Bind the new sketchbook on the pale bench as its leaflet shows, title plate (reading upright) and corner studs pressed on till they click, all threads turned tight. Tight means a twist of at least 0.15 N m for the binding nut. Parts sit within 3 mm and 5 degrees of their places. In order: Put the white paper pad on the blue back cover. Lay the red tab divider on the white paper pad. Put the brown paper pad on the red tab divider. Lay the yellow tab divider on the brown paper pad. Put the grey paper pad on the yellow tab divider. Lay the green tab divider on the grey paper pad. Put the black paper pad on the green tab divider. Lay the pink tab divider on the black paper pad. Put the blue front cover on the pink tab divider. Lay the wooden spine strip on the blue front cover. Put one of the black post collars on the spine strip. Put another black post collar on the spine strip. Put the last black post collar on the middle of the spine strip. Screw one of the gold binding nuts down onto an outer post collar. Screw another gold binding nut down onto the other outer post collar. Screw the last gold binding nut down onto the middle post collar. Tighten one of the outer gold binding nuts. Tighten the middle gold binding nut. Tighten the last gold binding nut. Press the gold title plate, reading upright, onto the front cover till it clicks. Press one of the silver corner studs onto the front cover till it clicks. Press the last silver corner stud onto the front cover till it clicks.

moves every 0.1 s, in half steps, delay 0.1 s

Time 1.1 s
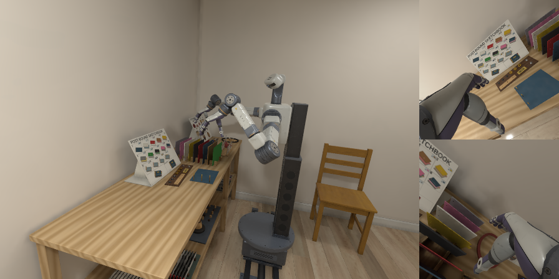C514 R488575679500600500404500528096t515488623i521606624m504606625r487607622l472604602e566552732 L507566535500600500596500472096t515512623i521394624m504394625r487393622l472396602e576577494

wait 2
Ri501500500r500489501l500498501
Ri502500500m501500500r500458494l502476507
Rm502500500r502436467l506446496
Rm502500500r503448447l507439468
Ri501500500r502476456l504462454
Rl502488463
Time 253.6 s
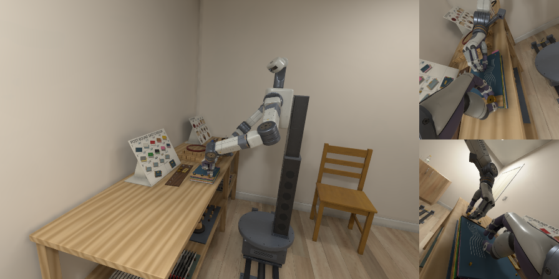C514 R507637582467574442463433435009t515537622i524561625m507561625r490540566l479539559e578583682 L508635550500600500510500400014t520468624i522438625m506439625r490457556l478458551e575554500

L498504498500528500500m500516492
L496502501500528498500
L496502501500520498500
hold
hold
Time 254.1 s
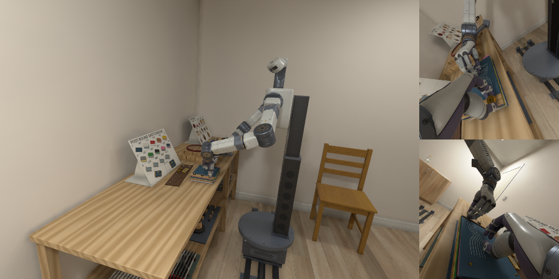C514 R507637582467574442463433435009t516537622i524561625m507561625r490540566l479539559e578583682 L508635550500600500487500401014t518468624i522438625m508438625r490457556l478458551e572557503

L496502499500502500500
Rt498465503 Lt497471487i499515494m498513494
Lt498490497i500505498m499505498
Lt500501500i500499500m500499500
Lt500503500i499497500m501497500
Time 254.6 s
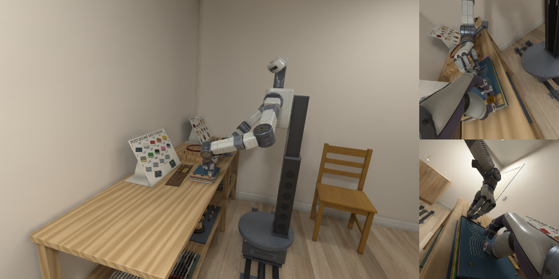C514 R507637582467574442463433435009t516537622i524561625m507561625r490540566l479539559e578583681 L508635550500600500486500401016t517469625i524438625m507437625r490457556l478458551e572558503

Lt500504500i499495500m501495500
Lt498505500i500495500m500495500r500502504l500502504
Lm499497500r500501503l500501503
Rt498464503 L498504498t498501500i501500500m499500500r500502507l501502506
Lm499501500r500500504l501501504
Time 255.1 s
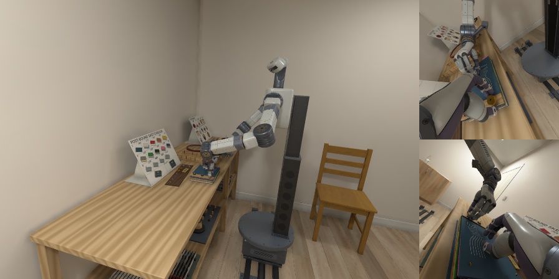C514 R507637582467574442463433435009t516537622i524561625m507561625r490540566l479539559e578583681 L508635550500600500486500401028t516475625i523432626m507432625r490458559l478460554e572557503

Lr500500504l500500503
Lr500500502l500500502
Lr500500502
hold
Lr500500501l501500501
L496504501500474500500r500501501
L496504499500426500500e537456466
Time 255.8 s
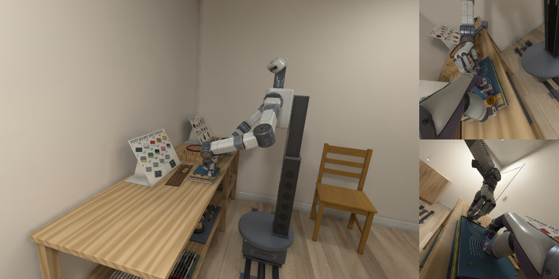C514 R507637582467574442463433435010t516537622i524561625m507561625r490540566l479539559e578583681 L508635550500600500486500401026t516474625i524433625m506433625r490459565l478461559e572558503

L498502498502404500500r500501501
Rt497463502 L500500498502416500500
L498502500502436500500
L496504501500444500500e493440483
Rt498464503 L494502501500446500500t499496500i500504500m500504500
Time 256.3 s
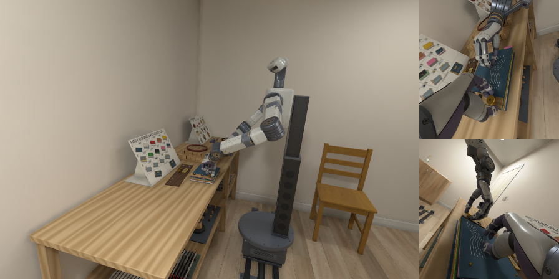C514 R507637582467574442463433435010t515536622i524561625m507561625r490540566l479539559e578583681 L508635550500600500545500411026t516474625i524433625m506433625r490460566l479461559e579546496

Rt498465503 L496500501500462500500t499494500i500505500m500505500
Lt500494500i500505500m500505500
Rt498466504 Lt500499500i500506500m500505500
Rt498467504 Lt501494498i500503499m500502499
Lt502479493i498509497m499509496r500500498l500500498
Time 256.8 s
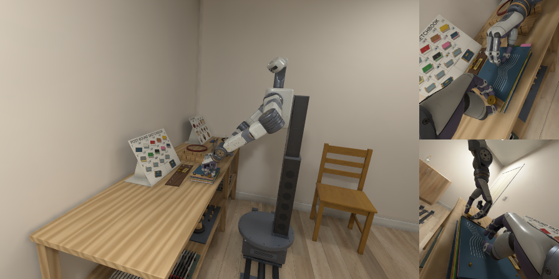C514 R507637582467574442463433435010t515536622i524561625m507561625r490540566l479539559e578583681 L508635550500600500567500426019t514472625i524438626m507437626r490460566l479461559e575537494

Rt498468504 Lt504465485i497515493m499515492r500500497
Lt505460481i497519492m499518491l501500497
Lt505463483i497518493m499517492r500500497
Lt503471488i498514495m499514494r500500497l501499498
Lt503467486i497516494m499515493l500500498
Lr500500497l500500498
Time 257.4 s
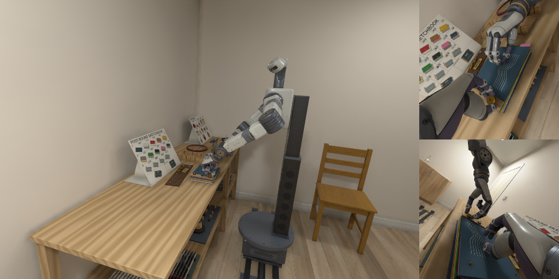C514 R507637582467574442463433435009t516537622i524561625m507561625r490540566l479539559e578583681 L508635550500600500567500426015t516469624i524439625m506438625r490460561l479460555e576537494

Lt502473489i498513495m500513494l500500498
Lt502471488i498514495m500514494r500499497l500499498
L496502499500504500500t502469487i497515494m500515493l500499498
L496502499500514500500t501473489i497513495m499513494r500499498l500499498
Rt498468504 L496502499500524500500t501469487i497515494m499514493r500499498e505518503
L496502499500528500500t502466484i498517493m499516492l500499499
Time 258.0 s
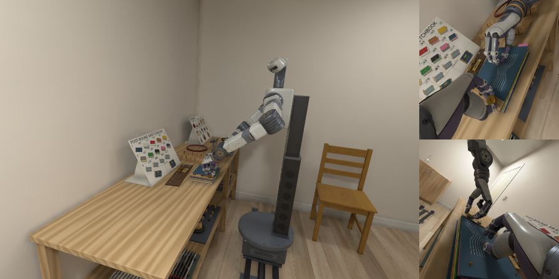C514 R507637582467574442463433435009t516537622i524561625m507561625r490540566l479539559e578583681 L508635550500600500562500422015t516469624i523438625m506438625r490459557l478459552e576538494

L496502501500530500500t502463482i497519492m500517491r500499499
L496502501502530500500t501463482r500498499
L496502501502528500500t500463482m499517492
Rt498467504 L498502500500520500500
L498502500500514498500
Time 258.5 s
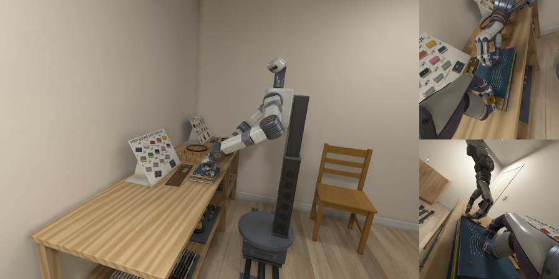C514 R507637582467574442463433435009t516538622i524561625m507561625r490540566l479539559e578583681 L508635550500600501542501409015t518469624i523438625m507439625r490457556l478458551e578545496

L496502501500510498500
L496502501500510500500
L496502501500510500500
L496502499500514500500t498463482
L496502499500520498500
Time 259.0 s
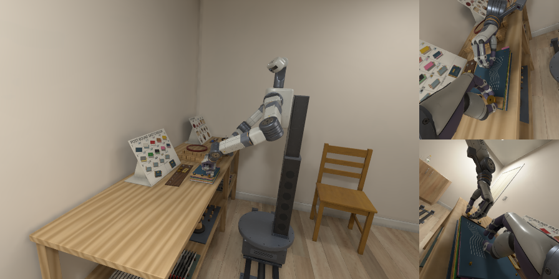C514 R507637582467574442463433435009t516537622i524561625m507561625r490540566l479539559e578583681 L508635550500600500534500406015t518469624i523438625m507439625r490457556l478458551e577547497

Rt498466503 L498502498500524500500
L496502501500520500500
L496502501500514500500
L496502499500510498500
L496502499500510498500
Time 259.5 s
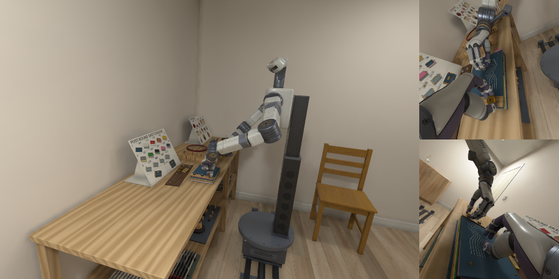C514 R507637582467574442463433435009t516537622i524561625m507561625r490540566l479539559e578583681 L508635550500600500520500402015t517469624i523438625m507439625r490457556l478458551e576550498

L496502499500510500500t497463482i498519493
Rt498467504 L498502498500514500500
L498502498500520500500
L496502501500522500500
hold
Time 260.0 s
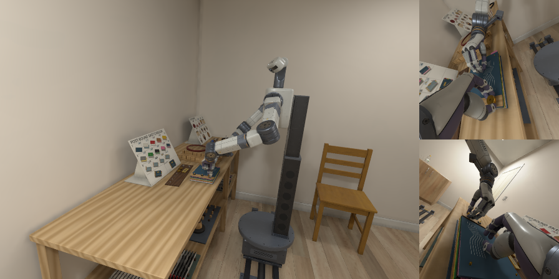C514 R507637582467574442463433435009t516537622i524561625m507561625r490540566l479539559e578583681 L508635550500600500508500400015t515468624i524439625m507438625r490457556l478458551e575552499

L496502499500506498500
hold
hold
L496502501500498500500
Rt498468504 L496502499500496500500t498471488i498513495m499514494
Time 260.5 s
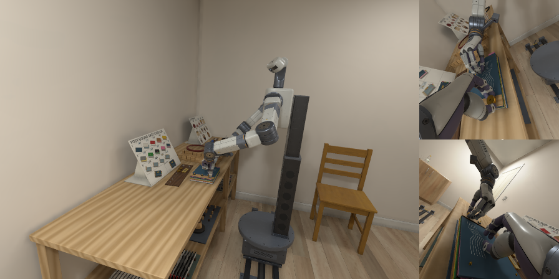C514 R507637582467574442463433435009t516537622i524561625m507561625r490540566l479539559e578583681 L508635550500600500504500400015t515468624i524439625m507438625r490457556l478458551e574554500

Lt499490497i499504499m500505498
Lt500501500i500499500m500499500
Lt500503500i500497500m500497500
Lt500504500i500495500m500495500
Lt500504500i500495500m500495500r500502504l501502502
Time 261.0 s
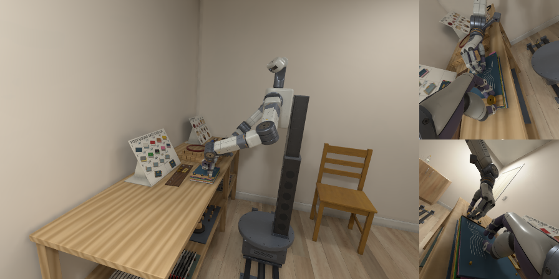C514 R507637582467574442463433435009t516538622i524561625m507561625r490540566l479539559e578583681 L508635550500600500506500400021t515472625i524436625m507435625r490457556l478458551e574553500

Li500497500m500498500l501503503
Lt500501500r500502507l501502505
hold
L498498500l500500503
L498492500t500501500i500498500m500498500r500500502
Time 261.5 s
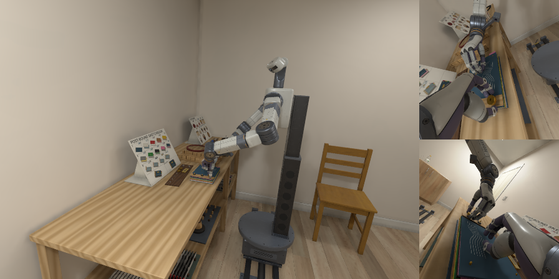C514 R507637582467574442463433435009t516538622i524561625m507561625r490540566l479539559e578583681 L508635550500600500506500400027t515475624i524433625m507432625r490460563l479461556e574553500

L496482499r500500502l500500502
L494476501500498500500
L481476509502488500500r500500502l500500502
L464480519502474500500t500501500i500499500m500499500
L444490532500448500500
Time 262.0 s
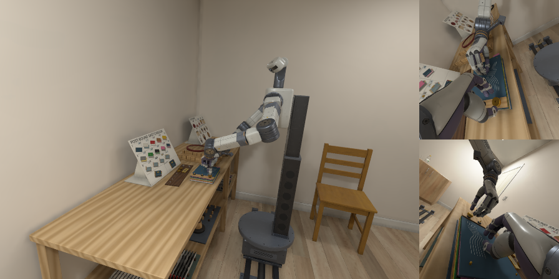C514 R507637582467574442463433435009t516538622i524561625m507561625r490540566l479539559e578583681 L506630551500600500511500401030t515475624i524431625m507430625r490460565l478461559e574550499

L433498540498426498500t500502500i500499500
L428504543500416500500
L431502542502420502500
L433502542502422502500i500499500m500499500e492552527
Rt497467504 L433502542500422500500e496580543
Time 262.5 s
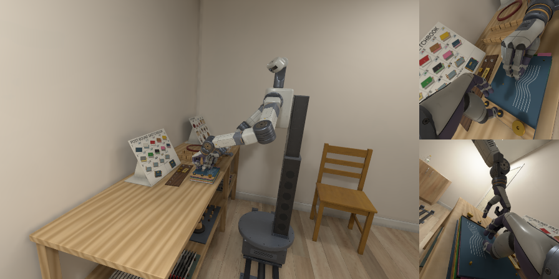C514 R507637582467574442463433435009t516538622i524561625m507561625r490540566l479539559e578583681 L491629561500600500565500424032t515477624i524430626m507430625r490460566l478461559e571553501

L429504543500418500500e495600563
L424502544498412502500e485608587
L418502546498406502500
L418504546498402500500
L416506549500402500500
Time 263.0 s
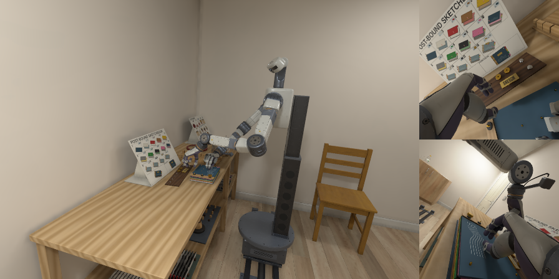C514 R507637582467574442463433435009t515537622i524561625m507561625r490540566l479539559e578583681 L474629572500600501599500487033t515477624i524429626m507429625r490460566l478461559e567575518

Rt498467503 L418510548498406500500
L422516548498414500500
Rt498466503 L435532540498444500500
L452546531498476500500
L474538514
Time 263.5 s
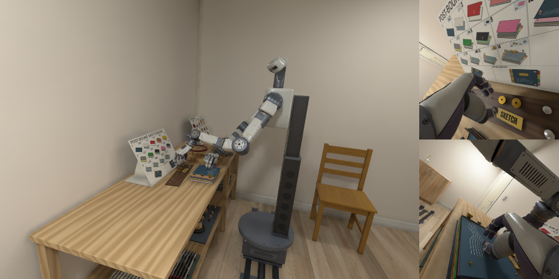C514 R507637582467574442463433435009t516537622i524561625m507561625r490540566l479539559e578583681 L456632583499600501587500549033t515477624i524429626m507429625r490460566l478461559e552588553

hold
Rt497467504 L498506498
hold
hold
L496504499500500498500
hold
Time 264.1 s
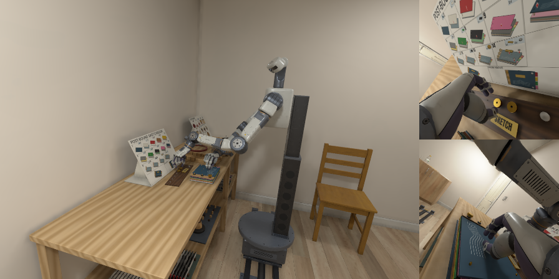C514 R507637582467574442463433435009t516537622i524561625m507561625r490540566l479539559e578583681 L454635584499600500587501550033t515477624i524429626m507429625r490460566l478461559e550587557

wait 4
L496504499
hold
hold
hold
L497528496
L497550496
